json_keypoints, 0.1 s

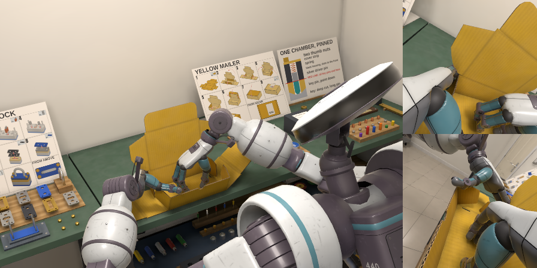R 772 56 904, 0 0 -100, 19 98 0, 38, tips 21 28 153, 29 86 154, 6 87 154. L 780 151 943, -2 -89 -45, -97 -9 21, 119, tips 21 44 130, 30 -164 126, 6 -161 130. Base. Camera -561 690 1849, 80 -40 -45, -47 -88 -5
{"right": {"points": [772.4, 56.2, 1023.5, 767.0, 27.8, 903.4, 777.9, 85.1, 903.6], "thumb": [21.0, 27.7, 152.8], "index": [29.5, 85.9, 153.9], "middle": [6.3, 87.1, 154.1]}, "left": {"points": [782.1, 258.4, 997.5, 712.2, 145.2, 958.0, 847.5, 157.6, 928.2], "thumb": [21.2, 44.1, 130.2], "index": [30.4, -163.6, 126.1], "middle": [5.9, -161.4, 130.4]}, "base": [0.0, 0.0, 0.000]}

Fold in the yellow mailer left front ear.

{"right": {"points": [771.6, 55.9, 1013.0, 766.4, 29.4, 892.8, 776.6, 83.9, 893.2], "thumb": [21.6, 30.4, 152.7], "index": [29.4, 87.0, 154.5], "middle": [6.2, 87.0, 154.2]}, "left": {"points": [776.3, 255.5, 992.1, 708.6, 143.6, 946.1, 845.7, 155.1, 926.3], "thumb": [21.5, 43.7, 130.9], "index": [33.6, -161.7, 128.6], "middle": [5.9, -159.0, 132.8]}, "base": [-0.1, 0.0, 0.000]}
